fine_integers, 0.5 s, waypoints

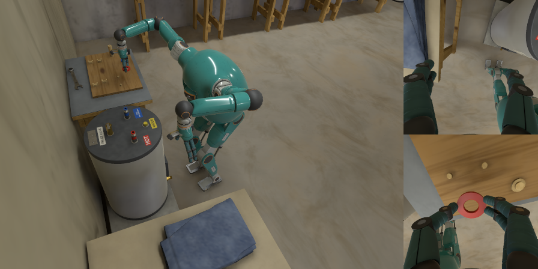R 370 -506 907, 0 -1 -100, -39 -92 0, 46, tips 0 -32 145, 12 30 146, -12 32 146. L 424 428 1029, 0 0 -100, 0 -100 0, 126, tips 0 75 145, 12 -74 147, -12 -74 147. Base. Camera 819 1160 2001, -38 -57 -73, -85 52 3
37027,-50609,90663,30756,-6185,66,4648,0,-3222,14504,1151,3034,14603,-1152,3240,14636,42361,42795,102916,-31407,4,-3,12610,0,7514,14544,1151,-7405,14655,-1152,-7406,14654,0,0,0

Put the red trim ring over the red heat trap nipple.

43109,-32042,90733,31368,-1769,87,3222,0,-1938,14213,1151,2113,14415,-1151,2126,14447,42377,42784,102936,-31415,3,-9,12610,0,7514,14544,1151,-7405,14654,-1151,-7406,14654,-7,-5,-2
